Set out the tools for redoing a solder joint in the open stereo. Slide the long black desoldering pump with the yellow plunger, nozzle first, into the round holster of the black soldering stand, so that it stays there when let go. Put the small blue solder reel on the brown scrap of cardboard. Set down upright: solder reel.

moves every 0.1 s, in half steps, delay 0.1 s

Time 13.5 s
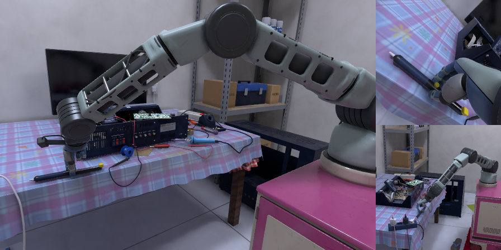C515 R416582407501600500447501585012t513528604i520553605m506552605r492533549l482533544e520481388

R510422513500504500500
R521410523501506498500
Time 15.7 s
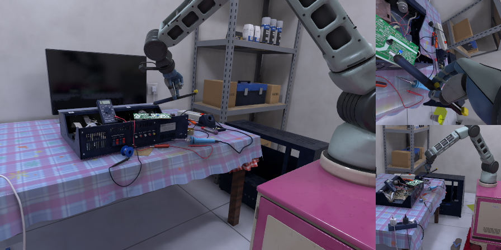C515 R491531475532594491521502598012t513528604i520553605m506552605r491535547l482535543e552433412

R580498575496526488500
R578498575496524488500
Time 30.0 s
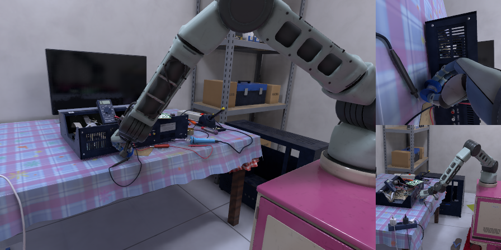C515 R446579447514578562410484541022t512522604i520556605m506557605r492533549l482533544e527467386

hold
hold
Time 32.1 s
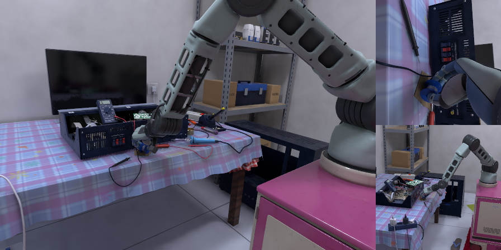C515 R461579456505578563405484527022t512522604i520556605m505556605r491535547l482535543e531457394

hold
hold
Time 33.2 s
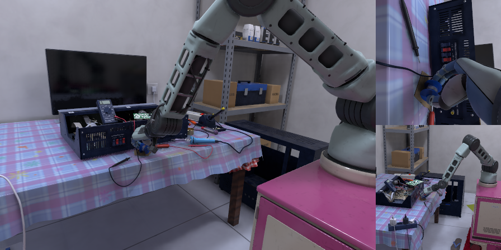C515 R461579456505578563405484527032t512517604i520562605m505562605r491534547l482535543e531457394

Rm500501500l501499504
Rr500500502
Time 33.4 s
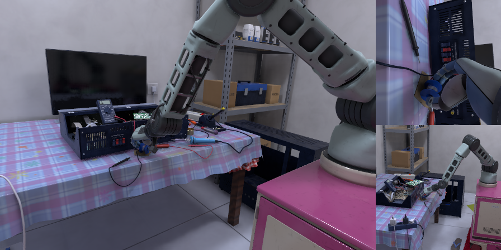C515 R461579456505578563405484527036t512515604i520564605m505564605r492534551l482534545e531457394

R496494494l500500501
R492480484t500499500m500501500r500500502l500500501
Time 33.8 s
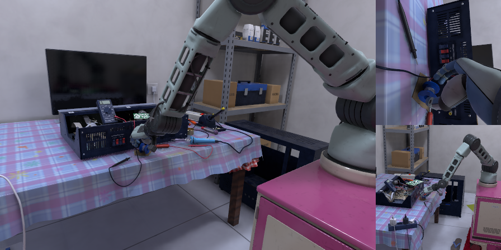C515 R460577454505578563405484527037t512515604i520564605m505564605r492533553l482533548e532456392

R512444460m500509500r500500502l500500501e542450470
R521430453t500495500e557440467
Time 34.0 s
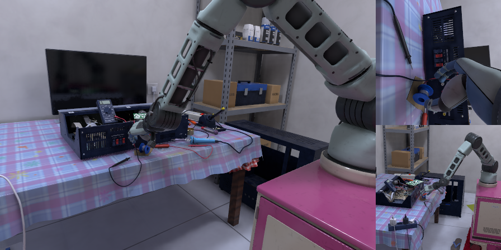C515 R461572451504578563405484527051t512508604i520572606m505572605r492533554l482533549e535452390

R523426449e563436472
R522436457l500500501e558444480
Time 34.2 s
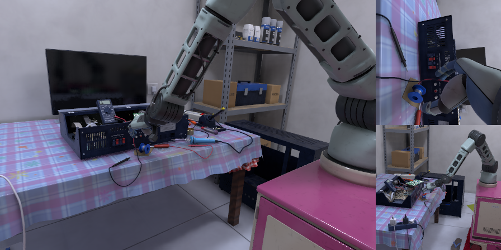C515 R463564445504578563405484527059t513503604i520575605m505575605r492533555l482533549e541446386

R517450464
R512466477
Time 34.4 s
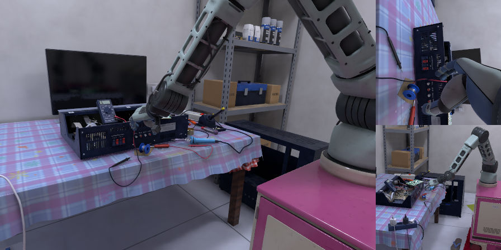C515 R465556441504578563405484527060t512503604i520575605m505575605r492533555l482533550e547440384

R505482487
hold
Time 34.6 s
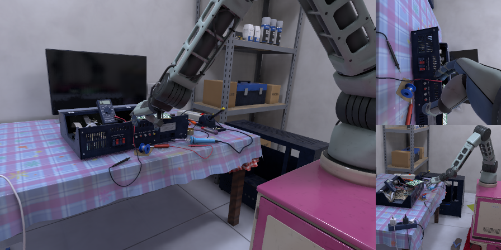C515 R467552438504578563405484527060t512503604i520575605m505575605r492533555l482533550e551437383

hold
hold
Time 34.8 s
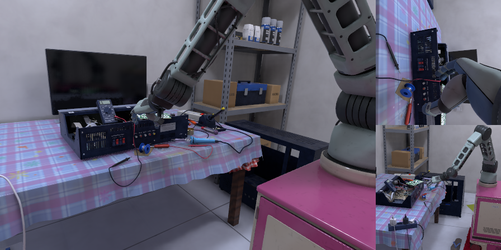C515 R467551437505578563405484527060t512503604i520575605m505575605r492533556l482533550e552436383

hold
hold
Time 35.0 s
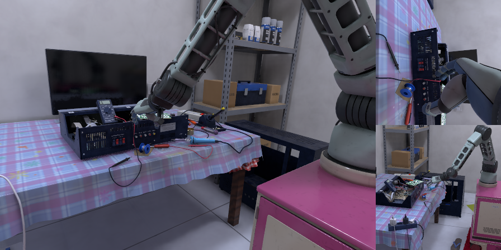C515 R467551437505578563405484527060t512503604i520575605m505575605r492533556l482533550e552436383

hold
hold
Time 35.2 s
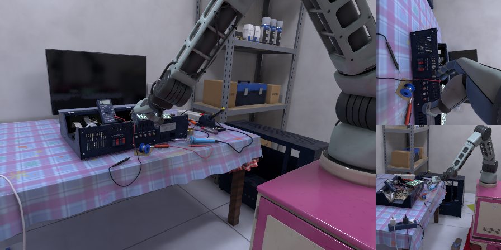C515 R467551437505578563405484527060t512503604i520575605m505575605r492533556l482533550e552436383

hold
hold
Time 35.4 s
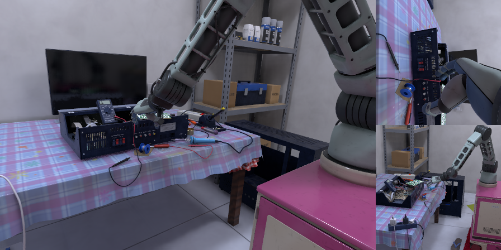C515 R467551437505578563405484527060t512503604i520575605m505575605r492533556l482533550e552436383

done
